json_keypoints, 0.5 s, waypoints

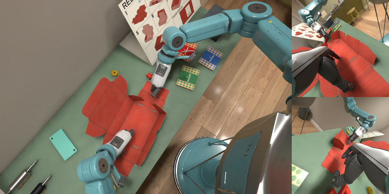R 490 -173 29, 1 8 -100, 6 100 8, 30, tips 16 16 107, 16 78 107, 6 44 74. L 519 84 13, 1 -1 -100, 7 100 -1, 66, tips 16 9 122, 15 -100 125, 6 -44 74. Base. Camera 417 109 770, 13 -29 -95, -91 -42 0
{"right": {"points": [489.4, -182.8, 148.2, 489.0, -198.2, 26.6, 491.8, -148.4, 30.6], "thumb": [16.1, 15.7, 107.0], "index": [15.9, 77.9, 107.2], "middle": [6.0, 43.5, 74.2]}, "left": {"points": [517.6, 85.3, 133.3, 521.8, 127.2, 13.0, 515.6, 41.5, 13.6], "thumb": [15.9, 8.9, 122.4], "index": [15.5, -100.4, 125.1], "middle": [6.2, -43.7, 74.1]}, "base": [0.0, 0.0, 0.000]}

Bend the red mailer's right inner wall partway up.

{"right": {"points": [492.0, -185.8, 135.3, 490.8, -201.7, 13.8, 493.6, -152.4, 17.4], "thumb": [16.0, 16.0, 106.2], "index": [15.6, 78.4, 107.3], "middle": [6.0, 42.8, 74.1]}, "left": {"points": [517.3, 86.9, 119.4, 519.9, 123.6, -0.2, 515.5, 52.6, -1.0], "thumb": [19.6, 6.7, 122.8], "index": [16.0, -89.9, 127.2]}}
